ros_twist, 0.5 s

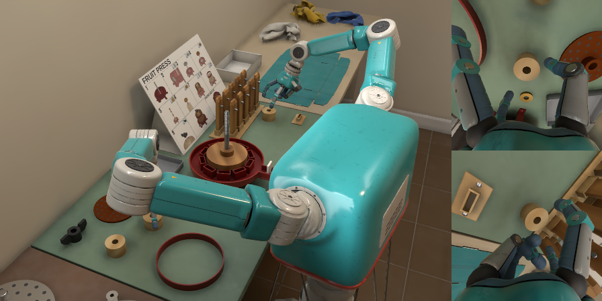R 463 -468 848, 23 25 -94, 97 3 25, 23, tips 0 25 79, 61 0 123, 0 62 123, 14 0 91. L 470 248 855, 0 0 -100, 67 74 0, 75, tips 0 44 123, 97 0 108, 0 -44 123, -95 0 109. Base. Camera -257 950 1760, 45 -67 -59, -83 -56 0

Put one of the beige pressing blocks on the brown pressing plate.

right_twist: {linear: {x: 0.001, y: 0.001, z: -0.044}, angular: {x: 0.00, y: 0.00, z: 0.00}}
right_gripper: {position: 0.024}
right_thumb: {thumb_x: 0.000, thumb_y: 0.000, thumb_z: 0.000}
right_index: {index_x: 0.000, index_y: 0.000, index_z: 0.000}
right_middle: {middle_x: 0.000, middle_y: 0.000, middle_z: 0.000}
right_ring: {ring_x: 0.000, ring_y: 0.000, ring_z: 0.000}
left_twist: {linear: {x: 0.000, y: 0.001, z: 0.000}, angular: {x: 0.00, y: 0.00, z: 0.00}}
left_gripper: {position: 0.075}
left_thumb: {thumb_x: 0.000, thumb_y: 0.000, thumb_z: 0.000}
left_index: {index_x: 0.000, index_y: 0.000, index_z: 0.000}
left_middle: {middle_x: 0.000, middle_y: 0.000, middle_z: 0.000}
left_ring: {ring_x: 0.000, ring_y: 0.000, ring_z: 0.000}
cmd_vel: {linear: {x: 0.000, y: 0.000}, angular: {z: 0.000}}
